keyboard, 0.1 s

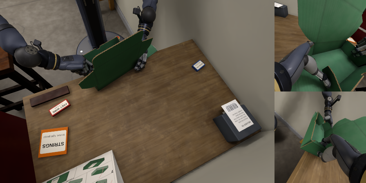R -206 581 336, 25 96 -11, 85 -17 50, 7, tips 13 39 122, 23 60 124, 6 63 124, -10 43 57, -22 41 52. L -17 596 438, -71 59 -39, -49 -2 87, 96, tips 16 31 110, 21 -123 113, 4 -123 114, -13 -124 111, -29 -119 90. Base. Camera 631, 4 92 39, 100 -5 0

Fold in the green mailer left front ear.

R> a1 k1 j1 x7 little 0 1 -1 L> thumb -1 1 -1
